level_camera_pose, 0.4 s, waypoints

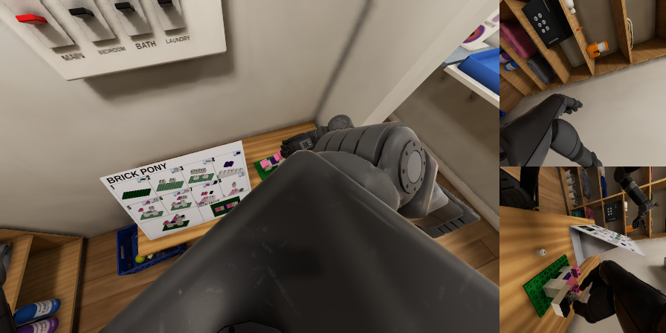R 154 587 386, -36 80 48, -80 0 -60, 11, tips 15 28 124, 15 64 125, 6 44 75, -10 40 66, -22 39 60. L -634 309 78, -52 -14 84, 81 -40 44, 96, tips 15 12 123, 21 -106 124, 4 -106 125, -13 -107 122, -28 -104 102. Base. Head -44 62. Camera 1438, 0 88 47, 100 0 0
R538647346464580548420500440011t500500500i500500500m500500500r500500500l500500500 L342577270448486584581460544096t500500500i500500500m500500500r500500500l500500500 B500500500 E500500

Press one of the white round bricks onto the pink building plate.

R539647346457576549425500434010t500501500 L342577270448487584581460544096 E501500
